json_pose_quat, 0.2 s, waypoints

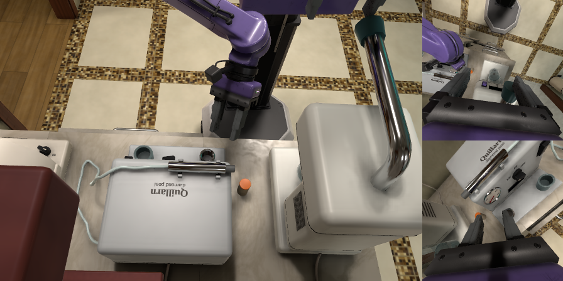R 514 -247 168, 60 -22 -77, -57 -79 -22, 43. L 420 -60 420, 0 0 -100, 0 100 0, 94. Camera 856 -333 784, -46 8 -89, 6 100 5
{"right": {"position": [0.514, -0.247, 0.168], "rotation": [0.000, -0.884, 0.321, -0.340], "gripper": 0.043}, "left": {"position": [0.420, -0.060, 0.420], "rotation": [0.000, 0.000, 1.000, 0.000], "gripper": 0.094}}

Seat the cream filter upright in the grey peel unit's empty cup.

{"right": {"position": [0.524, -0.230, 0.151], "rotation": [0.003, -0.912, 0.214, -0.349]}}
